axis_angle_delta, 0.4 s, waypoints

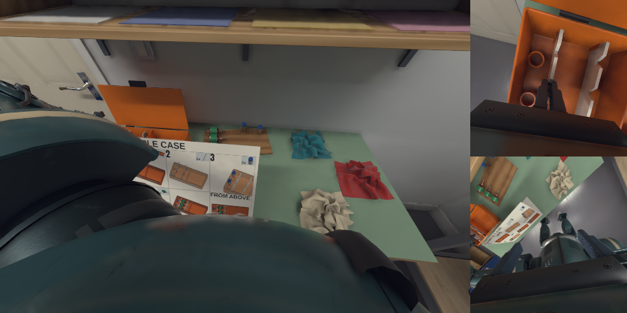R 287 24 608, 0 0 -100, 0 -100 0, 110. L 204 796 38, 30 17 -94, 49 -87 0, 6. Base. Head 35 50. Camera 92 44 580, 53 37 -77, 58 -82 0

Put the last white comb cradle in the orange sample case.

right position: 0.0 0.0 -0.6
left position: 0.1 -0.2 -0.7; rotation: -0.88 -0.09 -0.47 0.3; gripper: 0.0
base: 0.0 0.0 0.0
head: -0.2 0.0
